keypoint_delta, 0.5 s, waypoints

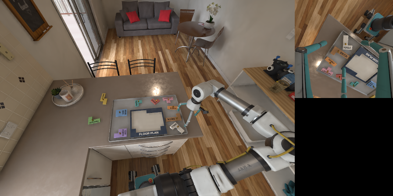R 285 745 387, -1 100 0, -98 -1 -20, 132, tips 0 -72 200, 63 37 200, -63 37 200. Base. Camera 960, 0 80 60, 100 0 0

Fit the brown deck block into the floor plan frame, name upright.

R514509503460499491541501508t500522500i481489500m519489500 B500500500
